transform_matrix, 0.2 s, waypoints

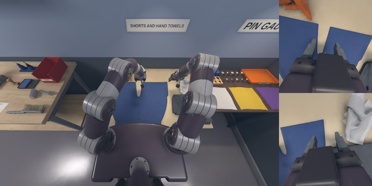R 574 -319 945, 40 0 -92, 0 -100 0, 62. L 573 -8 945, 40 0 -92, 0 -100 0, 62. Base. Head 0 58. Camera 12 -2 1622, 53 0 -85, 0 -100 0
right matrix: 0.917 0.003 0.399 0.574 0.002 -1.000 0.002 -0.319 0.399 -0.001 -0.917 0.945; gripper: 0.062
left matrix: 0.916 0.004 0.402 0.573 0.004 -1.000 0.002 -0.008 0.402 0.000 -0.916 0.945; gripper: 0.062
base: 0.000 0.000 0.000
head: -0.002 1.013

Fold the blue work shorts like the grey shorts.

right matrix: 0.914 0.003 0.406 0.596 0.002 -1.000 0.002 -0.301 0.406 -0.001 -0.914 0.917; gripper: 0.059
left matrix: 0.913 0.004 0.408 0.595 0.007 -1.000 -0.006 -0.031 0.408 0.008 -0.913 0.916; gripper: 0.059
